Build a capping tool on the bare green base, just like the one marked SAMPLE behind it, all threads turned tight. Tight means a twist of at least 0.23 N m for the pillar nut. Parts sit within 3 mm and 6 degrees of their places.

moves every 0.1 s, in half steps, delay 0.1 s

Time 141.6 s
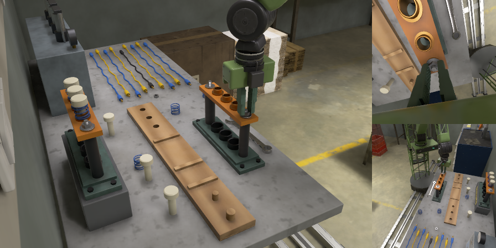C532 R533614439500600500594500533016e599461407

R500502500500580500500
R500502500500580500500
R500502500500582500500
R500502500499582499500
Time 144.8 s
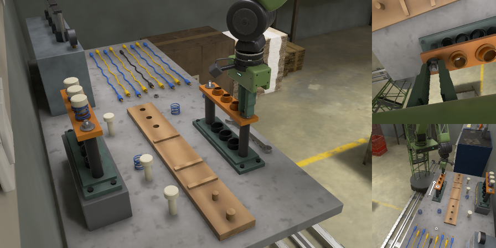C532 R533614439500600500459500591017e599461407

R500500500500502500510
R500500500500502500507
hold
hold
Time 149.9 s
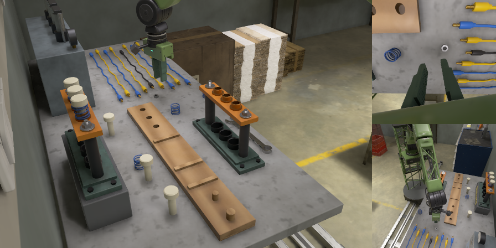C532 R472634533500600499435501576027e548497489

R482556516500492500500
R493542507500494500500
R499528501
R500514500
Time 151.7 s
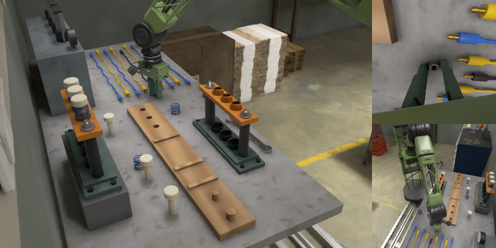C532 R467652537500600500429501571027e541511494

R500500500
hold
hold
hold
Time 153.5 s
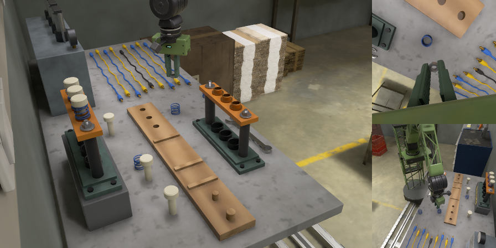C532 R487621514499600500404499528016e558478477

R561450428500464497500
R560450425499464499500
R562450424499464499500
R560454425500466500500
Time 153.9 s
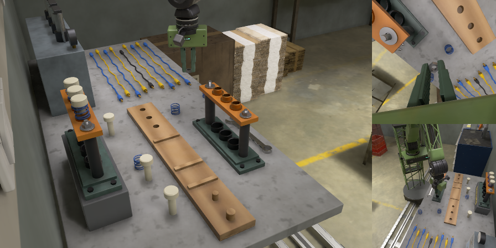C532 R500610497500600500400500501016e569463466

R556464430499468499500
R548482441499472499500
R538502456499478499500
R521516474499486499500
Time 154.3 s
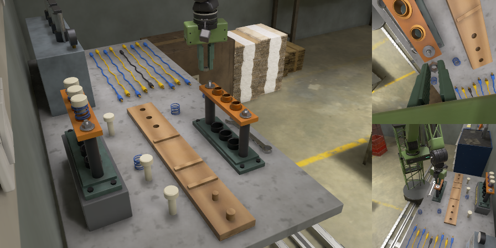C532 R511604484500600500402500478016e579452456

R507522490500494500500
R500518500
hold
hold
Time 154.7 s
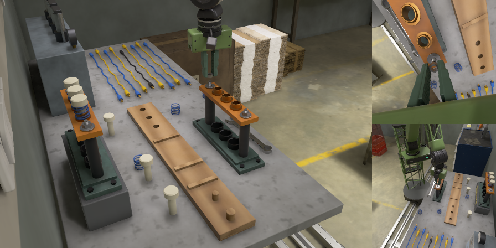C532 R513608481500600500403500474016e578452455

hold
hold
R500502500
R499506501
R499510501
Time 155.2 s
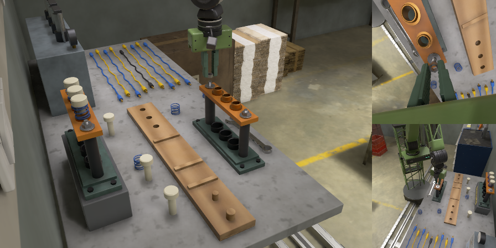C532 R513608481500600500403500474016e578452455

R500510500
R500510500
R500512500
R500512500
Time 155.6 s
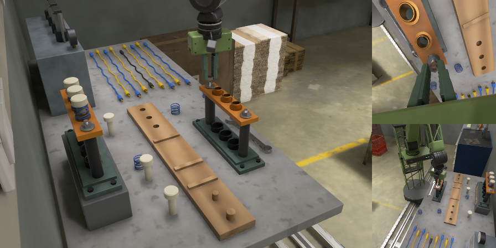C532 R513610482500600500403500474016e577453456

R500512500
R500512500
R500512500
R500510500
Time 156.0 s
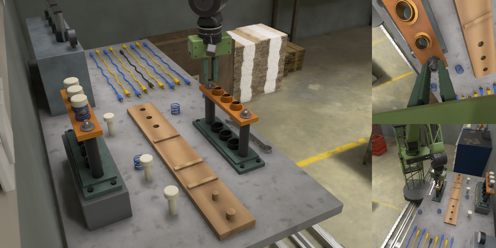C532 R513613482500600500403500474016e575455456

hold
hold
R500504500500534500500
R499504499500568500500
R499502499500582500500
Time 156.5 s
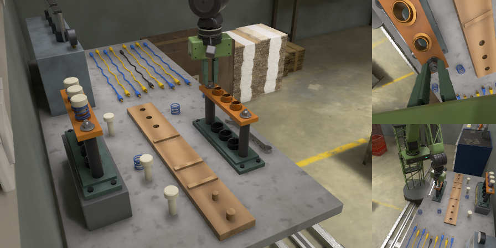C532 R513613482500600500403500477016e575455457

R500502500500582500500
R499502501500582500500
R500502500500584500500
R500502500500584500500
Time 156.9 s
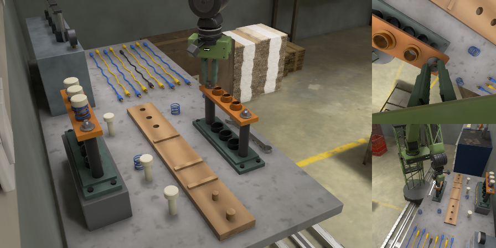C532 R513613482500600500406500535016e575455457

R500502500500582500500
R500502500500582500500
R500502500500584500500
R500502500500584500500
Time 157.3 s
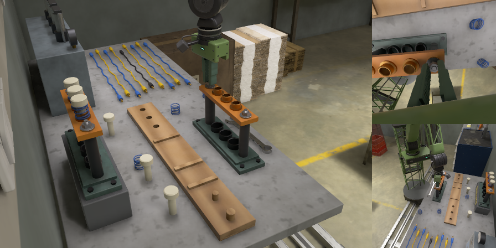C532 R513613482500600500450500587016e575455457

R500502500500584500500
R500502500500568500510
R500502500500536500507
hold
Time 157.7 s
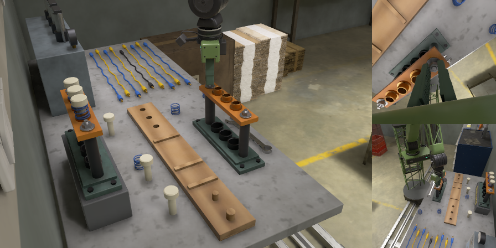C532 R513613482500600500501500600016e575455457

hold
R500500500500484500500
R500500500500452500500
R500500500500428500500
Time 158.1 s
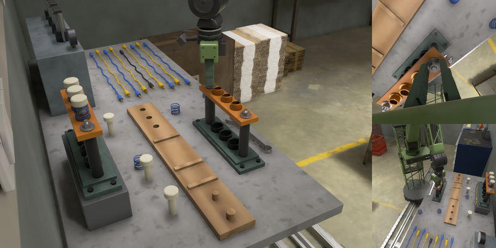C532 R513614482500600500506500600023e574456457

R500500500500420500500
R500500500500420500500
R500500500500420500500
R500500500500420500500
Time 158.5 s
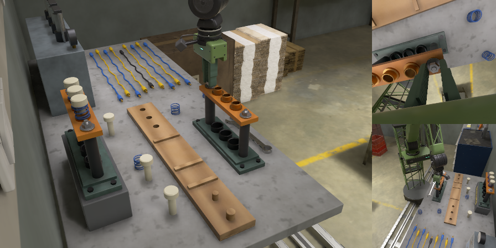C532 R513614482500600500451500587023e574456457

R500500500500420500500
R500500500500418500500
R500500500500418500500
R500500500500420500500
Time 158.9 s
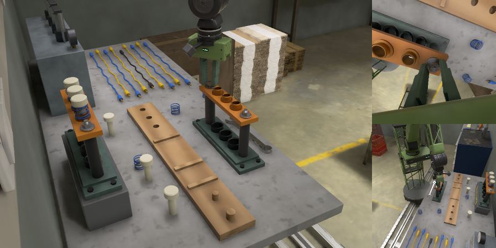C532 R513614482500600500410500544023e574455457

R500500500500420500500
R500500500500420500500
R500500500500420500500
R500500500500420500500
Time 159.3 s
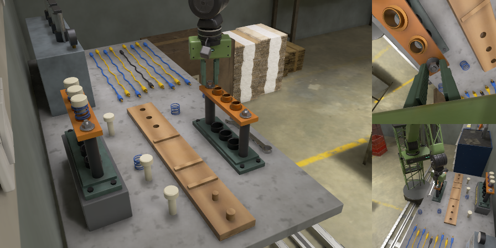C532 R513614482500600500401500485023e574455457

R500500500500420500500
R500500500500418500500
R500500500500418500500
R500500500500420500500
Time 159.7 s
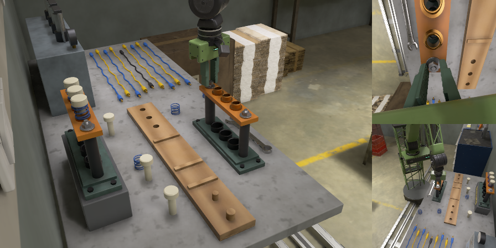C532 R513614482500600500427500431023e574455457

R500500500500420500500
R500500500500420500500
R500500500500420500500
R500500500500420500500
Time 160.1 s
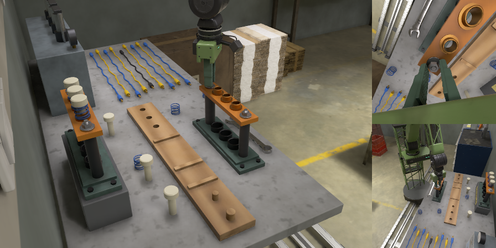C532 R513614482500600500479500402023e575455457

R500500500501418499500
R500500500501418499500
R500500500500420500500
R500500500500420500500
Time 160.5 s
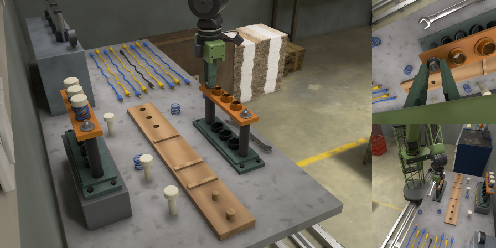C532 R513614482500600500539500408023e574456457

R500500500500420500500
R499500499500420500500
R500500500500420500500
R500500500500420500500
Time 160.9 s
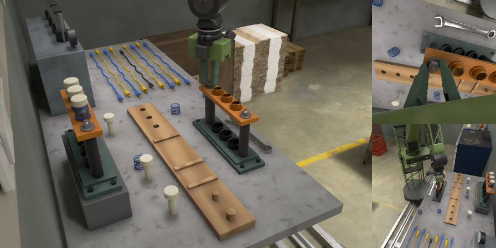C532 R513614482500600500584500446023e574456457

R500500500500420500500
R500500500500418500500
R500500500500418500500
R500500500500424500477
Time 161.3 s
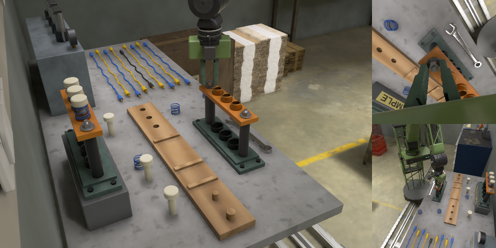C532 R513614481500600500600500504023e574456457

R500498500500450500500
hold
hold
hold
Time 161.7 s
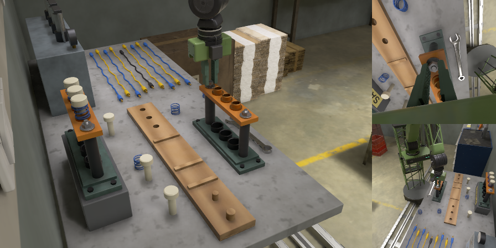C532 R513614482500600500591500541016e574455457

hold
hold
R497498500500534500500
R497498500500568500500
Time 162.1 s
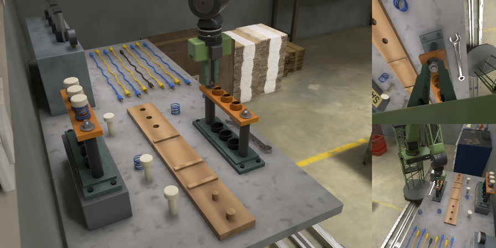C532 R513614482500600500591500541016e574455457

R499498501500582500500
R499498501500582500500
R499498501501582501500
R499498501501584501500
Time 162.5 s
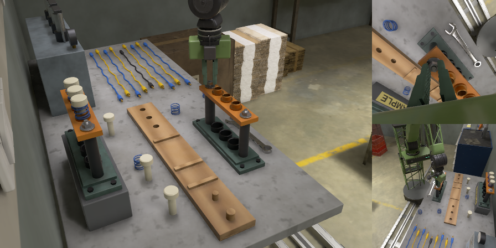C532 R513614481500600500599500489016e574456457

R500498500500584500500
R500498500500582500500
R500498500500580500500
R500498500500580500500
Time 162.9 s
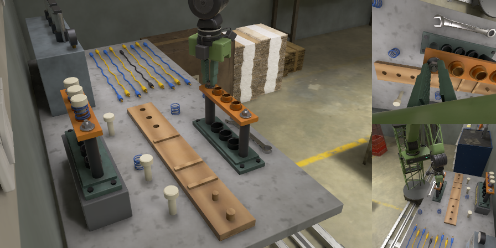C532 R513614482500600500574500433016e574455457

R500498500500582500500
R500496500500582500500
R500496500500580500500
R500496500500580500500
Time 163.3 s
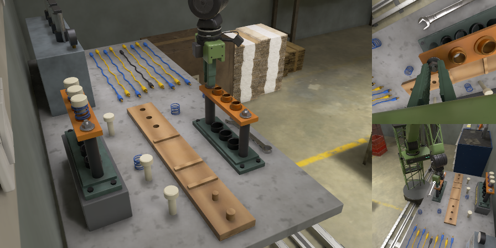C532 R513614482500600500522500403016e574456457

R500496500500580500500
R500496500500580500500
R501496499500580500500
R501496499500582500500
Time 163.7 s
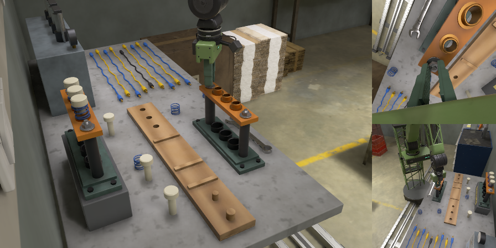C532 R513614482500600500463500407016e574456457

R500496497500582500500
R500496497500580500500
R500496497500580500500
R499496499500580500500
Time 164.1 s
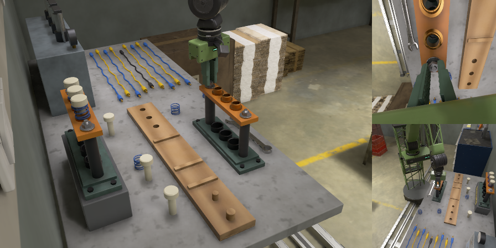C532 R513614482500600500417500445016e574456457

R499496499500580500500
R499496499500582500500
R500496497500582500500
R499496499501580501500
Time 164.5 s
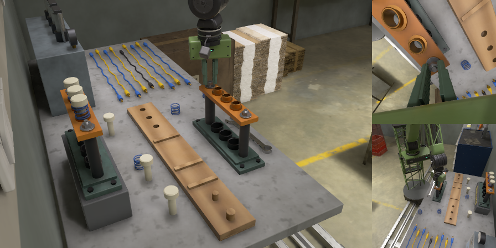C532 R513614482501600500400501502016e574456457

R499496499500580500500
R497496497500580500500
R497496497500580500500
R497496497500580503500
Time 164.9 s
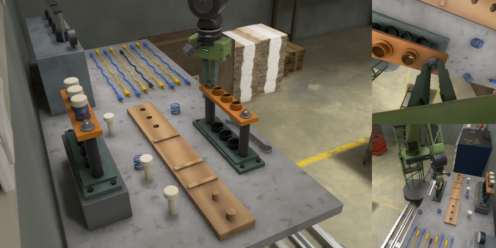C532 R513614482501600500419501559016e574456457

R497496497500582503500
R499496499500582500500
R499496499500580500500
R497496497500580500500
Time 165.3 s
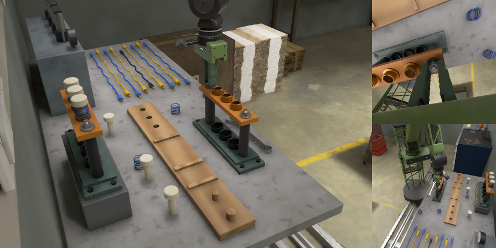C532 R513614482500600500467500595016e574456457

R497496497500562500510
R497496500499530501507
hold
R500500500500500500500
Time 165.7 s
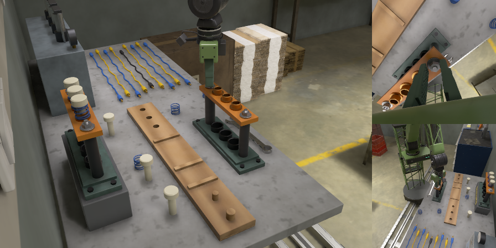C532 R513614481500600500509500600024e574455457

R500500497500482500500
R500500500500450500500
R501500501500426500500
R500500500500420500500
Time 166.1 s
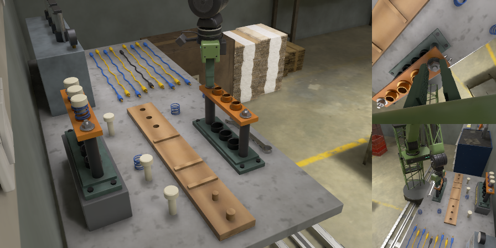C532 R513613482500600500493500600023e575455457

R500500500501420501500
R500500500500420500500
R500500500500418500500
R500500500500418500500
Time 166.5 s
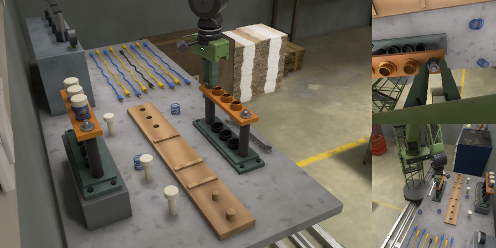C532 R513613482500600500438500578023e575455457

R500500500500420500500
R500500500500420500500
R500500500500420500500
R500500500500420500500
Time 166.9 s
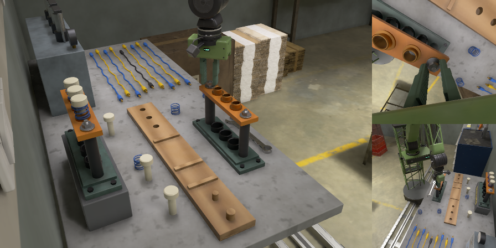C532 R513614482500600500404500528023e575455457

R500500500500420500500
R500500500500420500500
R500500500500420500500
R500500500500418500500
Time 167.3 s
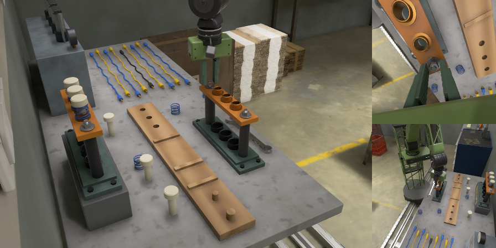C532 R513613482500600500405500469023e575455457

R500500500500418500500
R500500500500420500500
R500500500500420500500
R500500500500420500500
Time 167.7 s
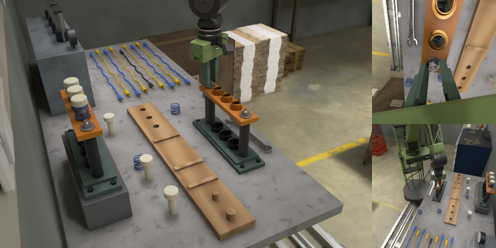C532 R513613482500600500440500420023e575455457

R500498500500420500500
R500500500500420500500
R500500500500418500500
R500500500500418500500
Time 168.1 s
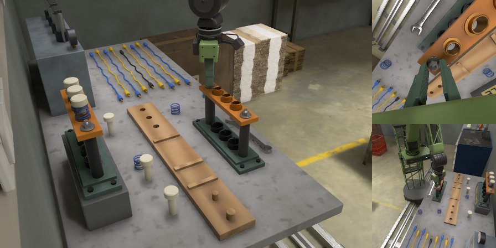C532 R513613482500600500496500400023e575455457

R500500500500420500500
R500500500500420500500
R500500500500420500500
R500500500500420500500
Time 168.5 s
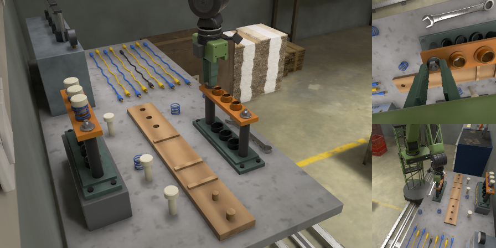C532 R513613482500600500554500416023e575455457

R500500500500420500500
R500500500500418500500
R500500500501418501500
R500500500501420501500
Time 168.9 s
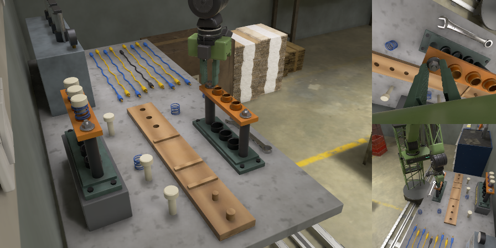C532 R513613482500600500592500462023e575455457

R500500500500420500500
R500500500500420500500
R500500500500426500477
R500500500500452500500
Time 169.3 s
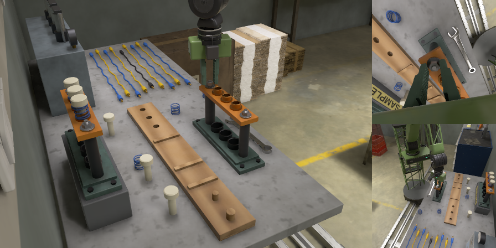C532 R513614482500600500598500521023e575455457

R500502500
hold
hold
hold
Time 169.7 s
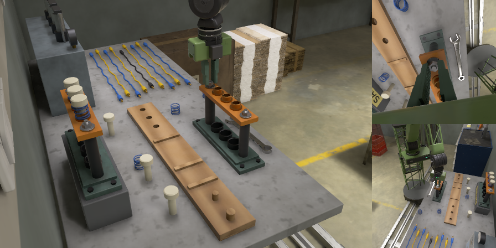C532 R513614482500600500591500541016e575455457

hold
R499502501500534500500
R497502500500568500500
R497502500500580500500
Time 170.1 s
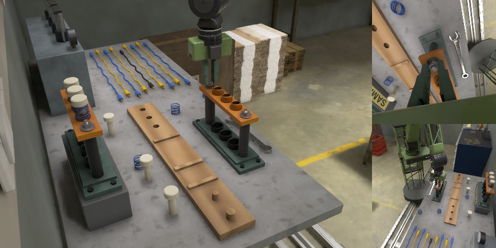C532 R513614482500600500595500532016e574455457

R499502499500582500500
R500502500500582500500
R500502500500582500500
R500502500500582500500
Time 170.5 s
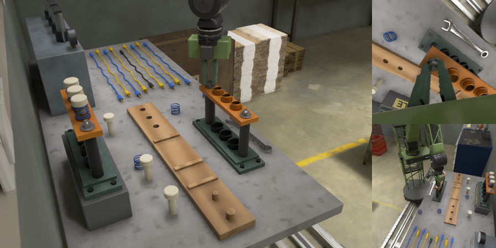C532 R513614482500600500596500473016e574455457

R500500500500582500500
R500500500500582500500
R500500500500582500500
R500500500500582500500
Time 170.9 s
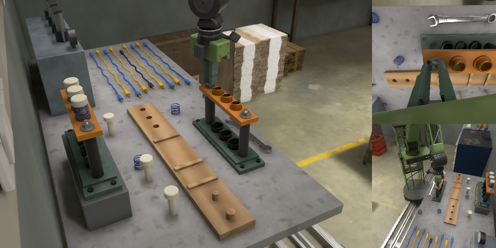C532 R513614482500600500563500423016e575455457

R500500500500580500500
R500500500500580500500
R500500500500580500500
R500500500500582500500
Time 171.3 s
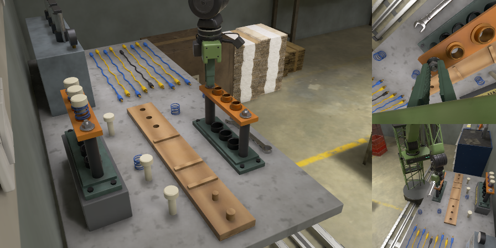C532 R513614482500600500500500400016e574455457

R500500500500582500500
R500500500500580500500
R499500499500580500500
R499500499500580500500
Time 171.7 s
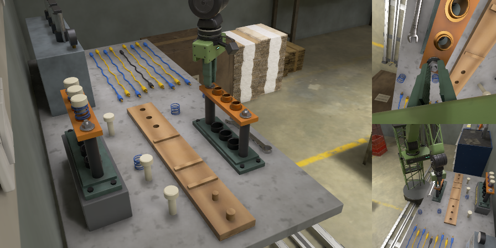C532 R513614482500600500443500418016e574455457

R499500499500580500500
R499500499500582500500
R499500499500582500500
R499500499500580500500
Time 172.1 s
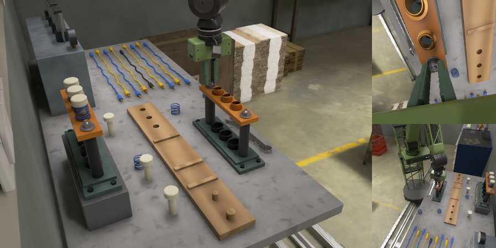C532 R513614482500600500409500458016e574456457

R499500499500580500500
R499500499500580500500
R499500499500580500500
R499500499500582500500
